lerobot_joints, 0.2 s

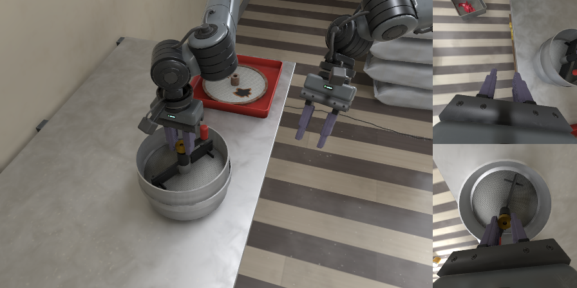R joints 61 -14 9 25 75 -75 114, 648 -185 1007, 0 0 -100, -1 -100 0, 27. L joints 61 31 -75 97 -59 -49 -59, 579 79 1045, 57 -12 -81, -20 -98 1, 35. Torso joints 577. Base. Camera 1120 71 1575, -64 -24 -73, -33 95 -2
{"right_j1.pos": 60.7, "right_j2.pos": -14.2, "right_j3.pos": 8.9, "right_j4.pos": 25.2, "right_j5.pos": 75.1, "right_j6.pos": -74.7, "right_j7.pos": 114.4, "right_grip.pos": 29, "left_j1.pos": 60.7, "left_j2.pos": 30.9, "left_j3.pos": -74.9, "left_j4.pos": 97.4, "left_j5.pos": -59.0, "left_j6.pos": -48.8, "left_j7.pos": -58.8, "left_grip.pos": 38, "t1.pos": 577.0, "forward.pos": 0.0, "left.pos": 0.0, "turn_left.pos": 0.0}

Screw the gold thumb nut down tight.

{"right_j1.pos": 61.4, "right_j2.pos": -14.5, "right_j3.pos": 10.4, "right_j4.pos": 24.4, "right_j5.pos": 75.1, "right_j6.pos": -73.3, "right_j7.pos": 120.7, "right_grip.pos": 45, "left_j1.pos": 60.8, "left_j2.pos": 30.9, "left_j3.pos": -74.9, "left_j4.pos": 97.4, "left_j5.pos": -59.1, "left_j6.pos": -48.7, "left_j7.pos": -58.8, "left_grip.pos": 38, "t1.pos": 576.9, "forward.pos": 0.1, "left.pos": 0.1, "turn_left.pos": 0.0}
